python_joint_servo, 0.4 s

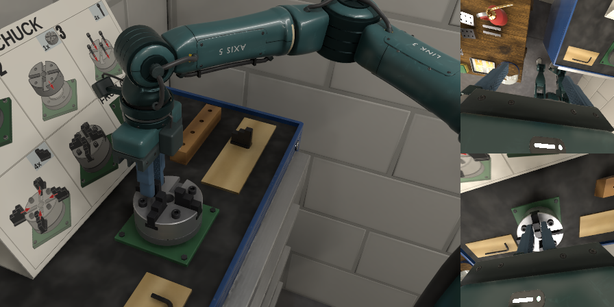R joints 97 33 -95 84 -84 89 -129, 523 -155 83, 1 1 -100, 1 -100 -1, 17. L joints -32 138 50 92 130 -95 37, 436 259 285, 0 0 -100, 0 -100 0, 110. Torso joints 442. Base. Camera 245 276 552, 27 -73 -63, -92 -38 6
right.servo_j([1.695, 0.569, -1.650, 1.474, -1.467, 1.561, -2.248])
right.gripper.move(0.017)
left.servo_j([-0.552, 2.409, 0.881, 1.606, 2.263, -1.654, 0.642])
left.gripper.move(0.110)
torso.move(0.442)
base.move(0.000, 0.000, 0.000)

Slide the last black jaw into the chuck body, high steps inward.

right.servo_j([1.705, 0.570, -1.645, 1.473, -1.456, 1.577, -2.250])
right.gripper.move(0.027)
left.servo_j([-0.551, 2.408, 0.881, 1.607, 2.263, -1.654, 0.643])
